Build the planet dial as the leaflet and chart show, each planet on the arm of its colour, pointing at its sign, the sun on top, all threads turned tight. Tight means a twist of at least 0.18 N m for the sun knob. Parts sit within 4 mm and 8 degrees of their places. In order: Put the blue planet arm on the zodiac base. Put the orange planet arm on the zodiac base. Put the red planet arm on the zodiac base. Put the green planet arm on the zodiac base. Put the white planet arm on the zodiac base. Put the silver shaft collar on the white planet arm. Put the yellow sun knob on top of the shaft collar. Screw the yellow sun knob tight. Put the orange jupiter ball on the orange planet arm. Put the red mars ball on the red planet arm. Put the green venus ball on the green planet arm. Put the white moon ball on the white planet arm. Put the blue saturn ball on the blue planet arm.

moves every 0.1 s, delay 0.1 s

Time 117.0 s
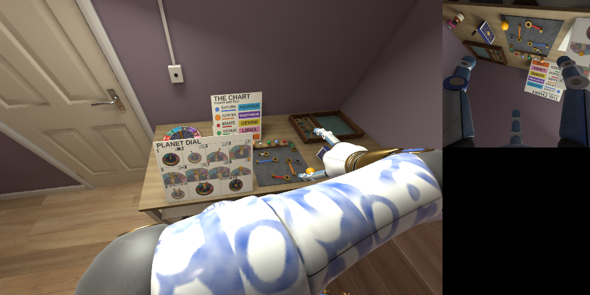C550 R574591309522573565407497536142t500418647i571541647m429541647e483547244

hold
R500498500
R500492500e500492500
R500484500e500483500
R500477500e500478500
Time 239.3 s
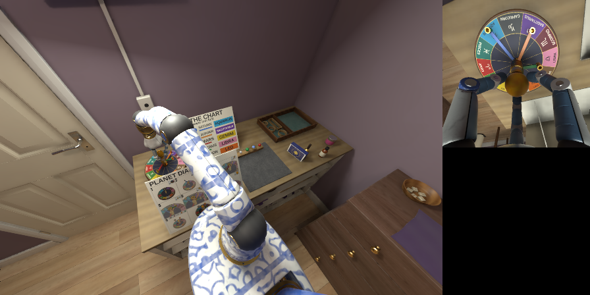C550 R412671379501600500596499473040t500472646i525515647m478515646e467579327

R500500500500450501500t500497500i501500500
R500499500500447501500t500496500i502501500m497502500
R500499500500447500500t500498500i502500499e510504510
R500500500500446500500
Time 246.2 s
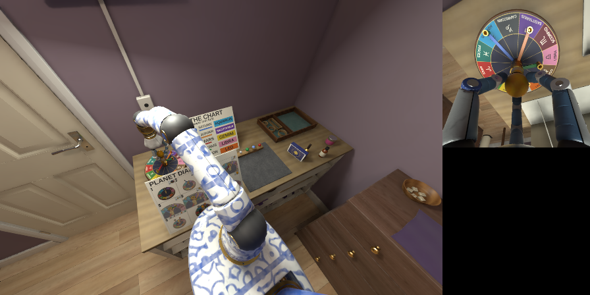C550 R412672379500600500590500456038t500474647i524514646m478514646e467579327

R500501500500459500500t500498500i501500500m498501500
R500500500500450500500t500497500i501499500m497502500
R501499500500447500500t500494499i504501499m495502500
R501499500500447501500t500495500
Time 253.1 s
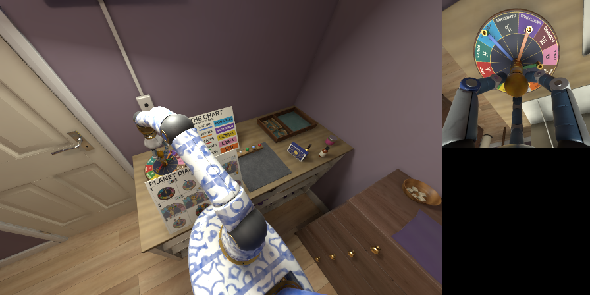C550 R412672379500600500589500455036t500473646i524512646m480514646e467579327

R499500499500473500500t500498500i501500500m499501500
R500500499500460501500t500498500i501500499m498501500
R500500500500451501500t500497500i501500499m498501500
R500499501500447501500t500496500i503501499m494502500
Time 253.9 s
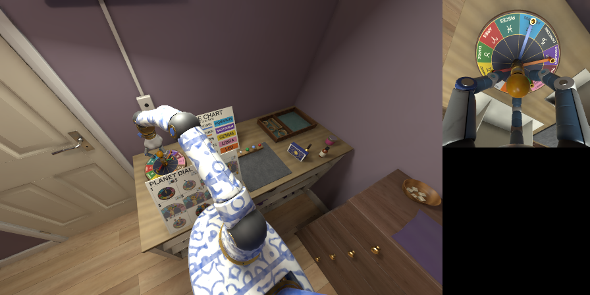C550 R412672379501600500578500563050t500468646i529516646m472517646e471580332

R500500500500446500500t500499500
R500499501500446500500m500499500
R500499500500447500500e508506509
R501500500500447501500
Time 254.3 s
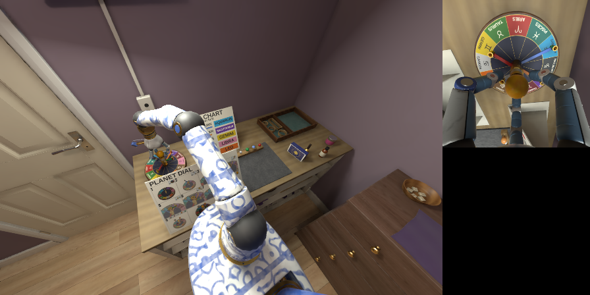C550 R412672379500600500510500599051t500467646i529517646m471517647e474582335

R501500500500447501500
R500499500500446500500
R500500500501446500500
R500500500501447500500
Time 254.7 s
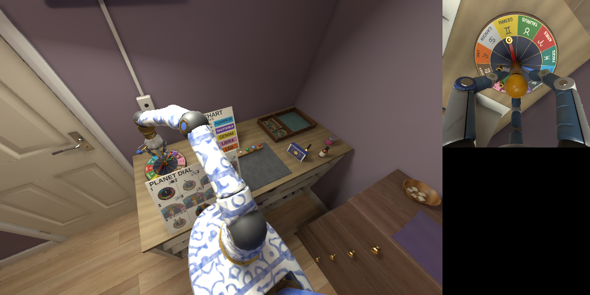C550 R412672379500600500430500571051t500467646i529517646m471516646e478585339

R501499500500447500500e507509508
R500500500500446500500
R500501501500446501500
R500499500500447501500
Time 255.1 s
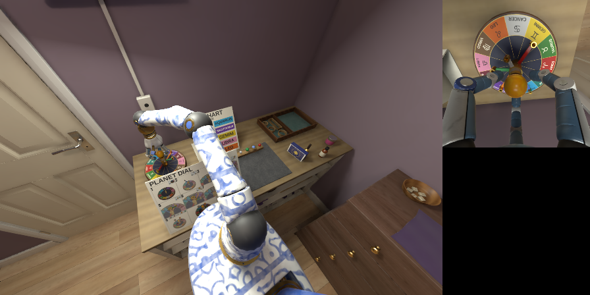C550 R412672379500600500401500510051t500467646i529517646m471516646e480587341

R501499499500447500500
R500500500501447500500
R500500500501446500500e505508506
R500500500500446500500
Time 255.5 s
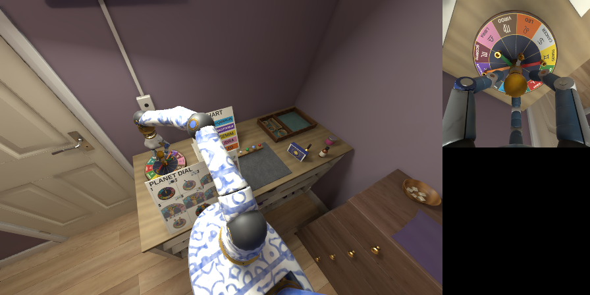C550 R412672379500600500422500437051t500467646i529517646m471516646e482589343

R500500500500447501500
R500500500500447501500
R501500500501448500500t500502500i498499500m502499500
R500500500501455500500t500504500i496498500m504498500
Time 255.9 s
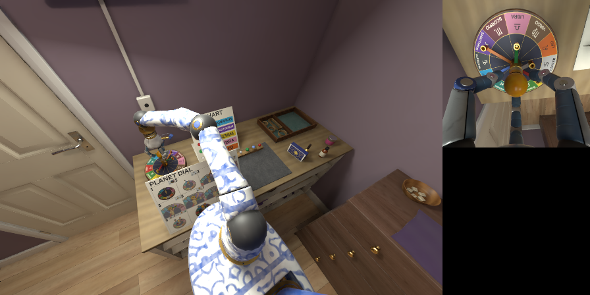C550 R412672379500600500499500400051t500467646i529517646m471516646e483593345

R500500500500465500500t500504500m504498500e503507503
R501499500500480500500t500504500i496498500m504498500
Rt500504500i496498500m504498500
R500499500t500504500i496498500m504498500
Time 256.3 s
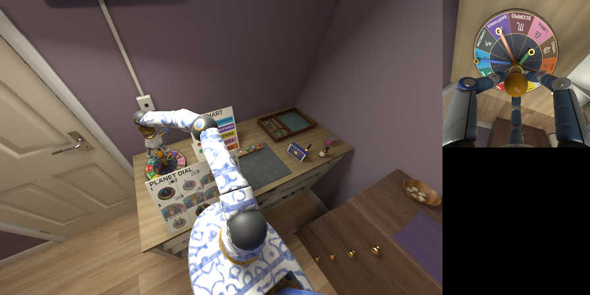C550 R412672379501600500540500408042t500471646i525515646m475514646e484595346

R500500500500502500500t500499500i496498500m501499500
R500500500500514500500t500503499i496498499m504497499
R500500500500528500500t500509497i490494496m510494496
R499500500500541500500t500514495i484491492m516490492
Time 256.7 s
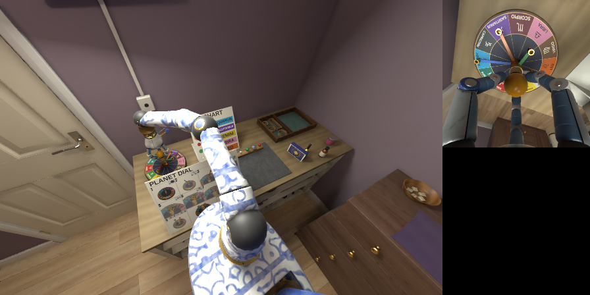C550 R412672379501600500533500406039t500471647i523513647m477514647e484594346

R500500500500551500500i484491492m516490492
R500499499499555500500e498495497
R500499499499556500500i484492493
R500499500499556500500
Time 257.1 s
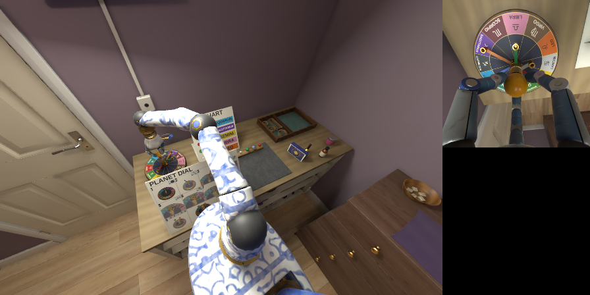C550 R412672379500600500456500410036t500473646i523512646m478513646e483591344

R500499499500556499500m515490493
R500499499500556499500e495494495
R500499499499556500500
R500499499499556500500
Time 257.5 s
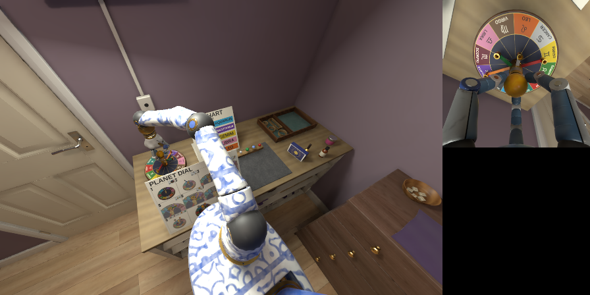C550 R412672379501600500404501471036t500473646i522513646m478513646e481588342

R500499499499556500500
R500499499500556500500
R500499499500556500500e495494495
R500499499499556499500
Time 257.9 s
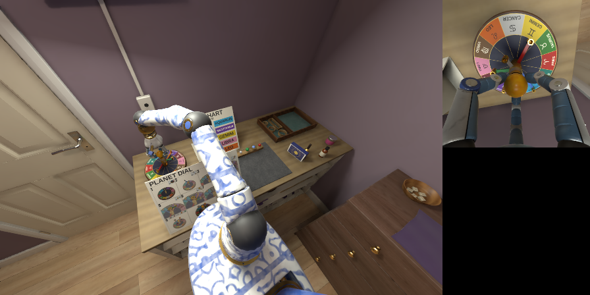C550 R412672379500600500409500541036t500473646i522513646m478513646e479585339

R500499499499556500500
R500499498500555500500
R500499498500556500500
R499499498499556500500
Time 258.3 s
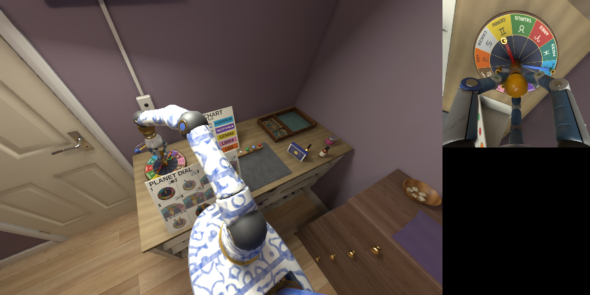C550 R412672379500600500467500595036t500474646i522513646m478513646e476583337

R499499498499556500500e495496495
R499499498499556500500
R499500498500556500500i485490493m515488493
R499499498500555499500
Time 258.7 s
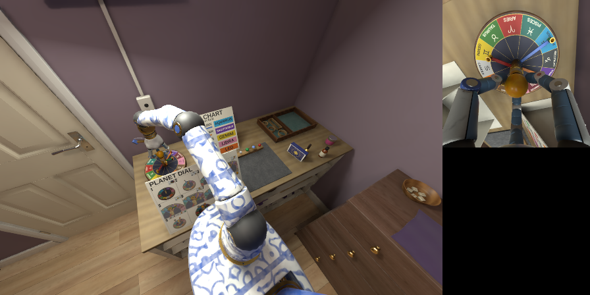C551 R412672379500600500547500588036t500474646i522514646m478514646e473582334

R499499498499555500500
R499500498499556500500
R499500498500555500500e493498493
R499500498500547499500i483492493
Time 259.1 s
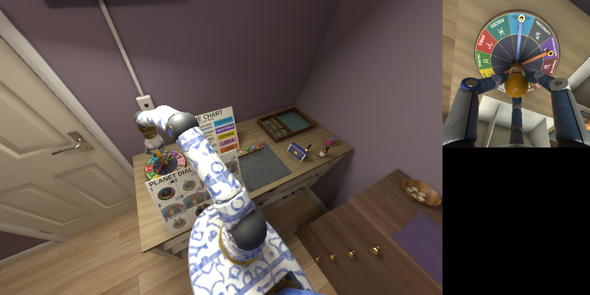C550 R412672379500600500599500516036t500474646i523512646m479514646e469580329

R499499498500536500500
R498499499500521500500i482494493m512486493
hold
R499500499
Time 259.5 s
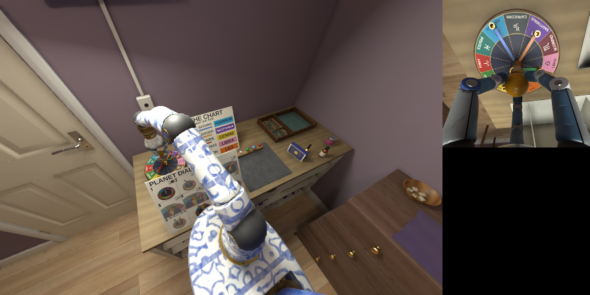C550 R412672379500600500596500473036t500474646i524512646m480515646e468579328

Ri481495492m511485493
Rt500509497i486495495m508489495
Rt500503499i495499499m503496499
Rt500499500i501500500m500501500
Rt500499500m499501500
